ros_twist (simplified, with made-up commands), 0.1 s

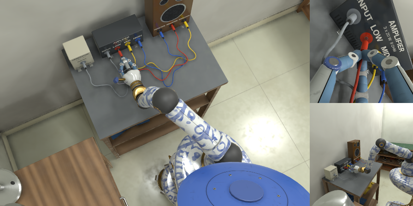R 675 227 49, 98 7 -20, 16 -86 49, 0, tips 0 -6 148, 6 3 148, -8 6 149. Base. Camera -1 332 1570, 27 -11 -96, -36 -93 0

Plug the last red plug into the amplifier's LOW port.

twist: {linear: {x: 0.027, y: 0.000, z: 0.000}, angular: {x: 0.00, y: 0.00, z: 0.00}}
gripper: {position: 0.017}
thumb: {thumb_x: 0.000, thumb_y: 0.011, thumb_z: -0.010}
index: {index_x: -0.010, index_y: 0.000, index_z: -0.005}
middle: {middle_x: 0.000, middle_y: 0.000, middle_z: 0.000}
cmd_vel: {linear: {x: 0.000, y: 0.000}, angular: {z: 0.00}}
